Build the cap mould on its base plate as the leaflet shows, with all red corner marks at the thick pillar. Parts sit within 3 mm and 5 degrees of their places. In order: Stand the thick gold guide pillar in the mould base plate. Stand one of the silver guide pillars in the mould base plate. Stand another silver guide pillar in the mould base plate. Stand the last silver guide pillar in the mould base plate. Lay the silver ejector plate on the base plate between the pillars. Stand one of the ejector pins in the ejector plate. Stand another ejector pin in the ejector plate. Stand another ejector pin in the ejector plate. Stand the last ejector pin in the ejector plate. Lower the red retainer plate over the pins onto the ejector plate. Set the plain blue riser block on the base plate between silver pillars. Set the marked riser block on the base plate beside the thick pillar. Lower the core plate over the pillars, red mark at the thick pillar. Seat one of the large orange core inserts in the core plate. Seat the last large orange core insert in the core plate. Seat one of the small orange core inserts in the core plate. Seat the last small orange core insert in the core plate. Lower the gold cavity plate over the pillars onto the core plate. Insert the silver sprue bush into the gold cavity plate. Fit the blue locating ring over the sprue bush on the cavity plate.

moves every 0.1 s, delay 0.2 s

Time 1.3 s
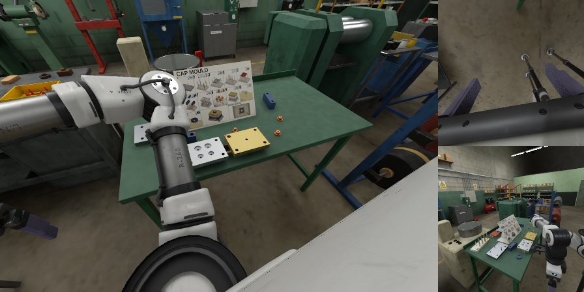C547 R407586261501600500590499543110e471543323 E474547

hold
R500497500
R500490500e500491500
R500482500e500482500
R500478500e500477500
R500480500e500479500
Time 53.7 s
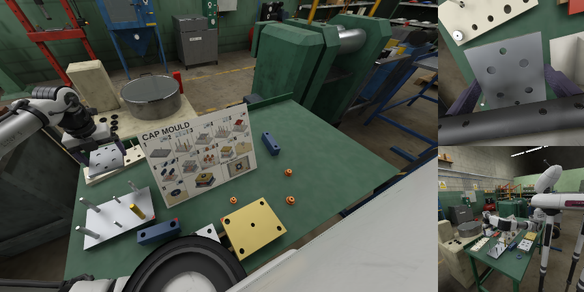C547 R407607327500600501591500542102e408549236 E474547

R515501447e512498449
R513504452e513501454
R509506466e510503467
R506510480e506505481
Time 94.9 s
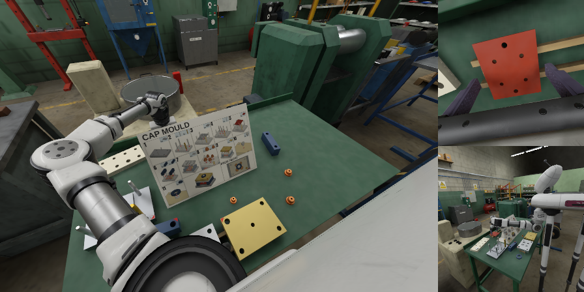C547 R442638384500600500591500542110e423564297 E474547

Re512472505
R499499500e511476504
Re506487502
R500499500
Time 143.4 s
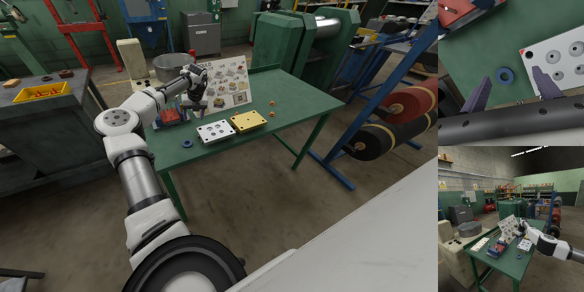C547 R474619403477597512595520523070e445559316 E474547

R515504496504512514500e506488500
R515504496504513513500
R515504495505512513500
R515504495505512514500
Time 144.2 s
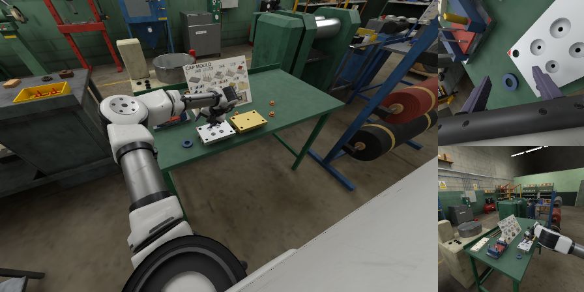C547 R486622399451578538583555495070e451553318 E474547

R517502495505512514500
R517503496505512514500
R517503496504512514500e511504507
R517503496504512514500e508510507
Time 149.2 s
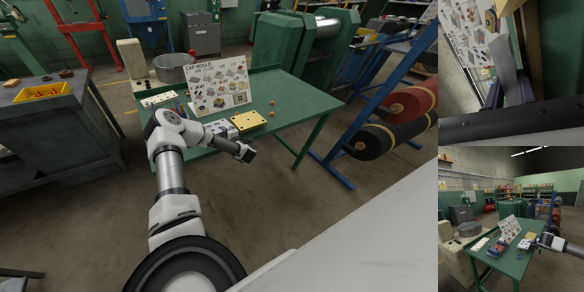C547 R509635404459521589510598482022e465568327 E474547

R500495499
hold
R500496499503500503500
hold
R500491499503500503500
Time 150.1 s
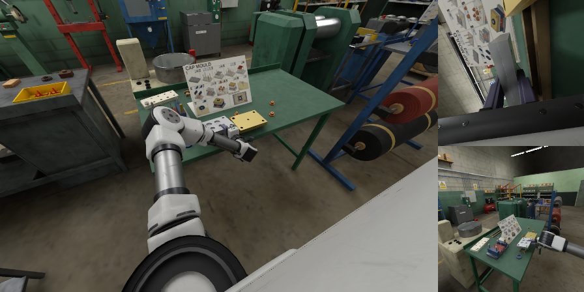C547 R509630403459518589509598484022e465563326 E474547

R496462487506514504500e464481480
R494471483506517503500e454493475
R494478481506518503500e452501472
R496483482506518503500e456501471
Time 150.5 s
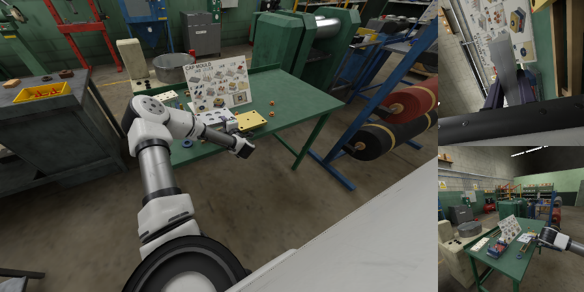C547 R507614398477511597503599489022e451555318 E474547

R496486482505518502500e461496469
R496486483505517501500e464498468
R496487483505517501500e467499467
R496487484505516502500e468501466
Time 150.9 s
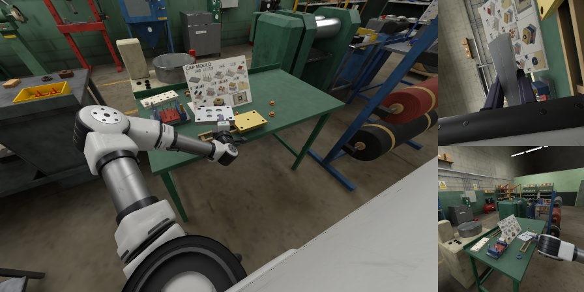C547 R506609392501507600501600493022e433554305 E474547

R495488485504516502500e469506464
R495488486504515501500e472509465
R496489486504514500500e476507467
R497489487504513500500e482505471
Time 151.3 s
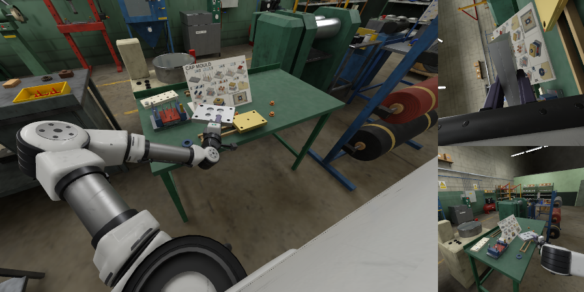C547 R504605386525504597498600496022e421555290 E474547

R496490489504512500500e484507473
R496490490504511500500e485510475
R496490491503510499500e486515476
R497491491503510499500e486519476
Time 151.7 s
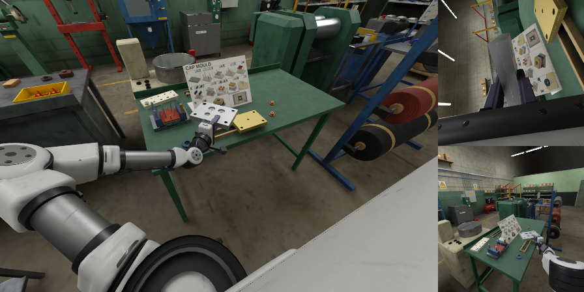C547 R502602381544502590498600499022e414556278 E474547

R496491492503509499500e487523477
R496492493504508500500e489524480
R496492494504507499500e491522483
R498492493503508499500e494525486
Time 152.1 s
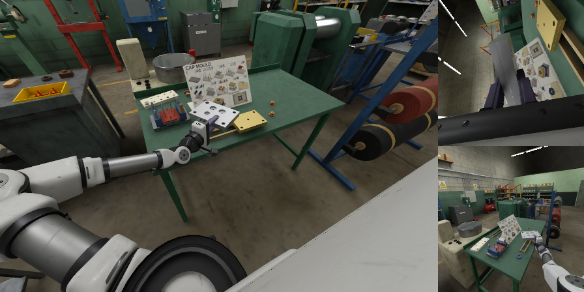C547 R501599378557502582498600499022e409563269 E474547

R498493494503508499500e493529484
R496493495503506499500
R495493495503506499500e498511492
R496492495504507499500e499497496
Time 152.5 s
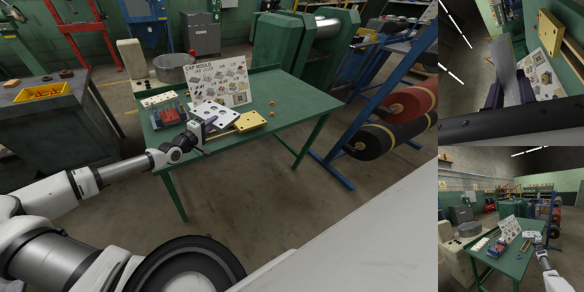C547 R500598375567501575499600500022e406571263 E474547

R498494494503508499500
R497494494503508499500
R497493493503509500500e506475507
R497493493503509499500e506481507
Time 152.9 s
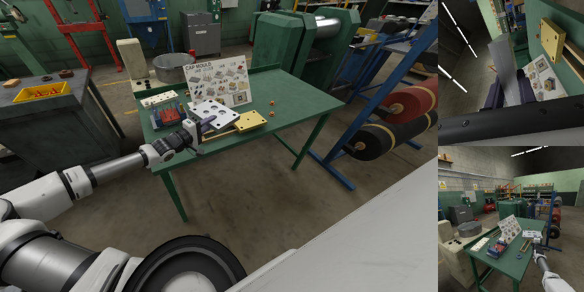C547 R498596373574501567499600500022e408560265 E474547

R497493493502509499500
R497493493502510499500
R496493493503512499500
R496493493503513498500
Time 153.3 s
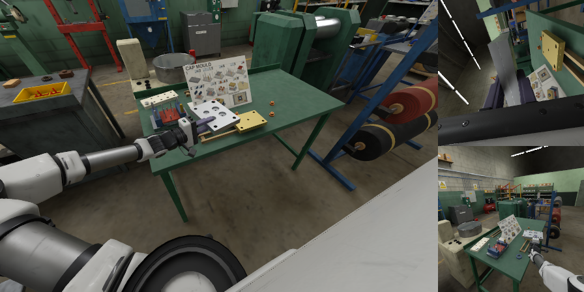C547 R497595370583501556499600500022e412549268 E474547

R495494493503514498500
R496495492502515498500
R496495492502516498500
R495495492502516498500
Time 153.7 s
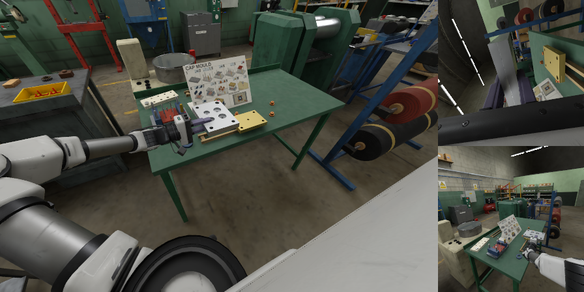C547 R495594367593501537499600501022e416544274 E474547

R494496492502517498500
R494497492502517498500
R495496493502516498500
R496496494501514497500
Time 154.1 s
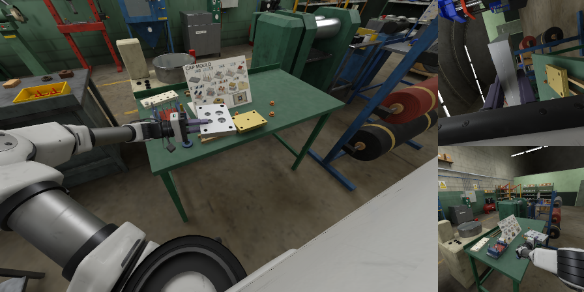C547 R493594363599502512498600501022e420544283 E474547

R497495495501511497500
R498496497502507497500
hold
R500496499501500496500
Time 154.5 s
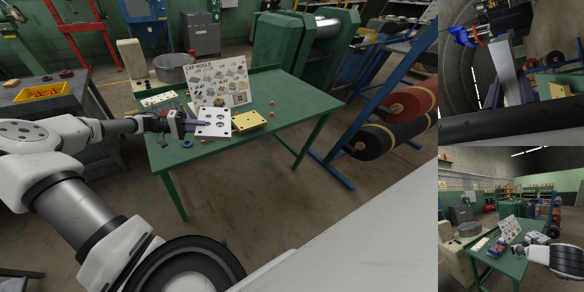C547 R491594360600503492497600501022e423546288 E474547

R500496500501499495500
R500496500501500495500
R500496500501500495500
hold
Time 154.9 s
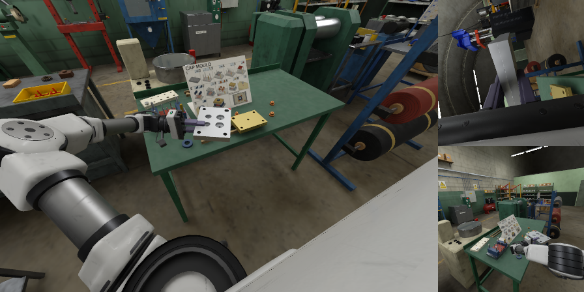C547 R490594360600500491500600501022e422548288 E474547

R501497499501500496500
hold
hold
hold
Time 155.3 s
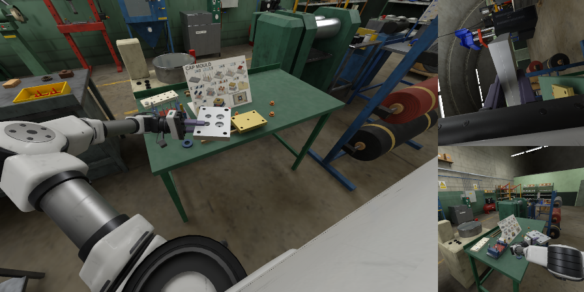C547 R491594361600498491502600501022e422549289 E474547

R500496499
R500495499501500497500
hold
hold
hold
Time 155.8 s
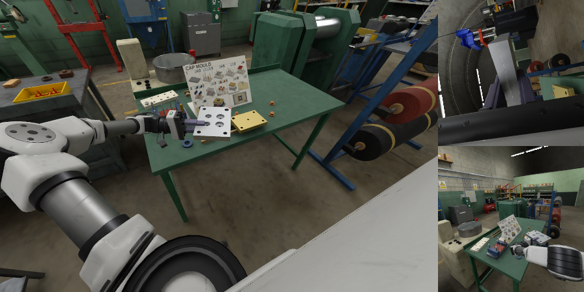C547 R491594360600498491502600500022e422548289 E474547

hold
B500502499
B501504498
R500496499 B503506497
B504507496
B505509494
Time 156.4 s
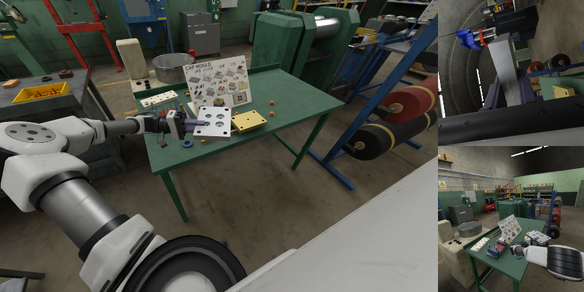C547 R491594360600498491502600501022e422548289 E474547

B506511493
B507513492
B508515491
B509517490
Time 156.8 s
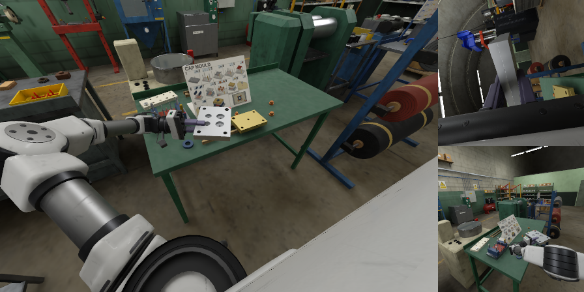C547 R491594360600498491502600500022e422548288 E474547

B510519489
B511521488
B512522487
B513524486
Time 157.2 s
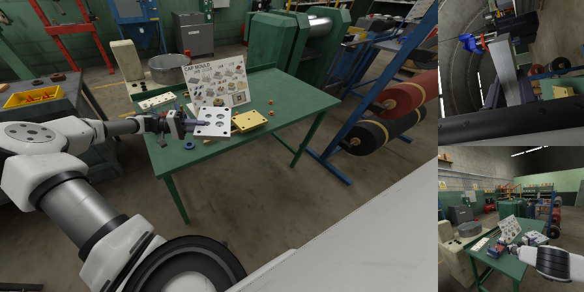C547 R491594360600498491502600500022e423548288 E474547

B514525485
B514527483
B515529482
B516530482
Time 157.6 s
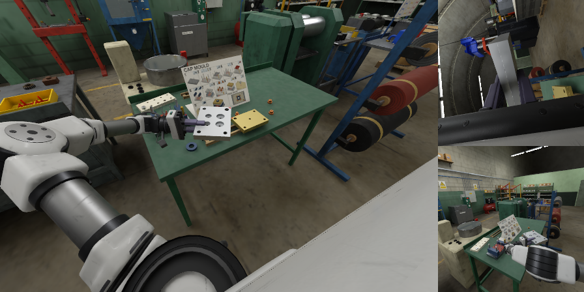C547 R491594360600498491502600500022e422548289 E474547

B517531482
B518533481
B519535479
B520536478
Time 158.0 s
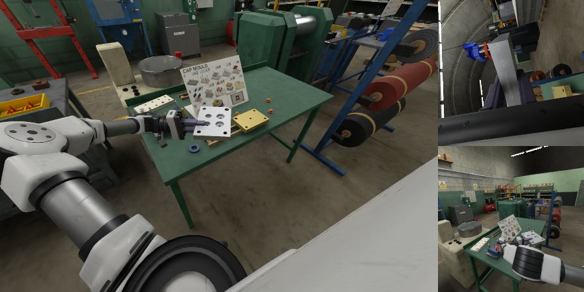C547 R491594360600498491502600500022e423548288 E474547

B520537478
B521538477
B521539476
B522540476
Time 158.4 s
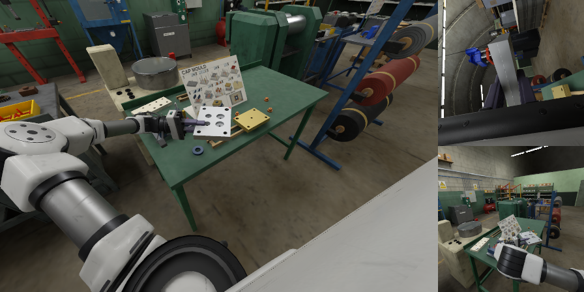C547 R491594360600498491502600500022e423548288 E474547

B522541475
B523543475
B524544474
B525544474
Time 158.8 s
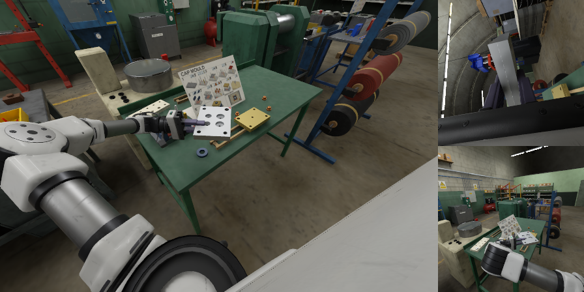C547 R491594360600498491502600500022e424548288 E474547

B525544473
B525545472
B525546472
B525547472
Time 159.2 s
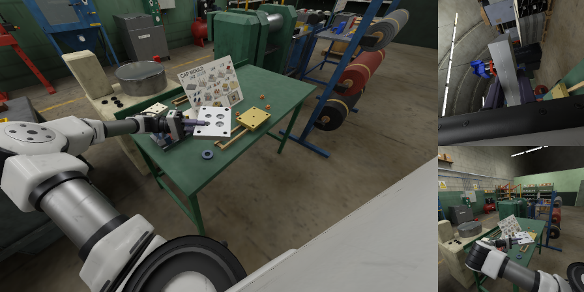C547 R491594360600498491502600500022e422548288 E474547

B526547472
B526547472
B526547472
B526548471
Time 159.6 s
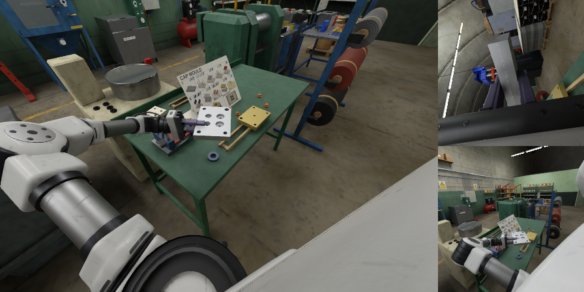C547 R491594360600498491502600500022e422548289 E474547

B527548471
B527548471
B526548471
B526548471
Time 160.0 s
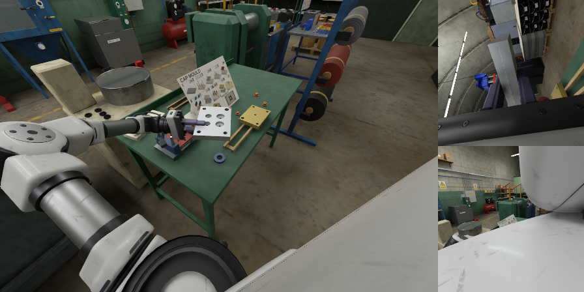C547 R491594360600498491502600500022e422548289 E474547

B526548471
B526548471
B526547472
B526547472
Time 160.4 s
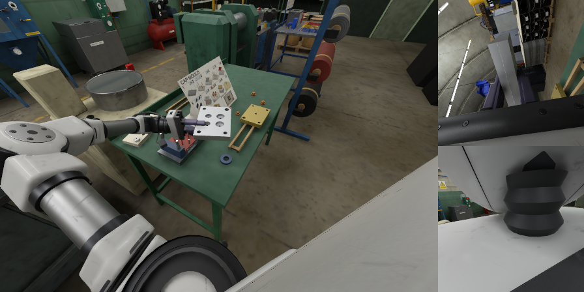C547 R491594360600498491502600500022e422548289 E474547

B526546472
B525546472
B525545473
B524545473
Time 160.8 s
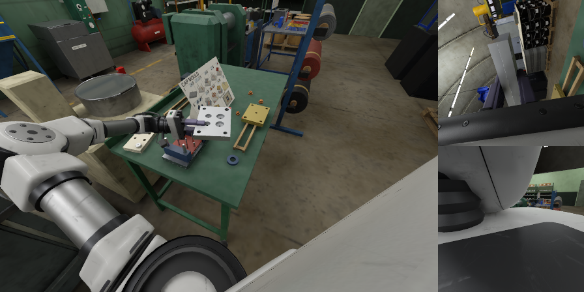C547 R491594360600498491502600500022e422548289 E474547

B524544474
B524543474
B523542475
B522541475
